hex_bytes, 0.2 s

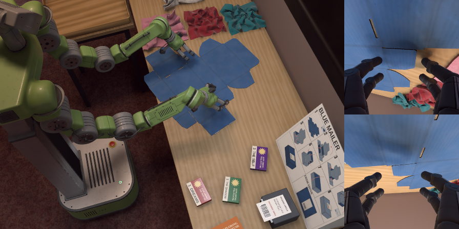R 72 1569 990, 47 75 46, -59 -12 80, 76, tips 18 -46 147, 18 46 146, -18 46 146, -18 -46 147. L -74 1601 1296, 45 89 10, -49 15 86, 75, tips 18 46 147, 18 -45 147, -18 -45 147, -18 45 147. Base. Camera 2398, -8 86 50, 100 9 0

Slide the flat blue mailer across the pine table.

76B7BF98F7BA78F79166280080080080080080080080080080080080086A7DC862800800800677800800800800800800800800800800800800800800800
